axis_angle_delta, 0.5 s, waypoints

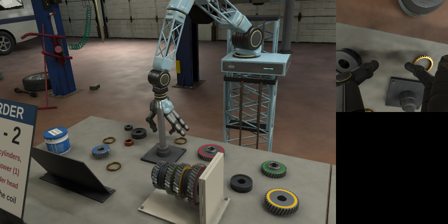R 633 -281 963, 0 -1 -100, -8 100 -1, 65, tips 0 -46 172, 30 121 160, 0 43 174, -30 121 160. Base. Camera 1765 372 1628, -81 -44 -40, -45 89 -7

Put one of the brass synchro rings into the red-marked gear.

position: 0.6 8.0 1.6; rotation: 0.00 0.00 1.00 16.3; gripper: 6.6; thumb: 0.0 -0.1 0.1; index: 0.0 0.2 -0.3; middle: 0.0 0.1 0.0; ring: 0.0 0.2 -0.3
